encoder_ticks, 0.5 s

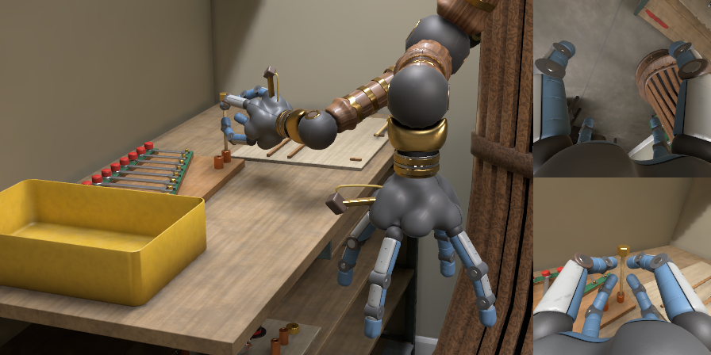R joints -15 -32 14 100 -85 -77 -117, 324 -579 150, 23 -97 -4, -73 -15 -67, 30, tips 0 -25 179, 25 0 178, 1 25 179, -25 0 179. L joints -70 37 113 113 -33 -96 64, 477 328 105, 0 0 -100, 44 -90 0, 195, tips 0 110 179, 110 0 179, 0 -110 179, -110 0 179. Torso joints 590. Base. Camera 1157 1236 653, -43 -85 -32, -89 46 -2
1873,1681,2204,3191,1085,1166,719,30,0,-25,179,25,0,178,1,25,179,-25,0,179,1256,2464,3334,3337,1667,953,2776,195,0,110,179,110,0,179,0,-110,179,-110,0,179,590,0,0,2048

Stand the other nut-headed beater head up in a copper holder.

1914,1615,2160,3324,1154,1134,685,31,0,-25,179,25,0,178,0,25,179,-25,-1,178,1256,2464,3334,3338,1667,953,2776,195,0,110,179,110,0,179,0,-110,179,-110,0,179,590,0,0,2048
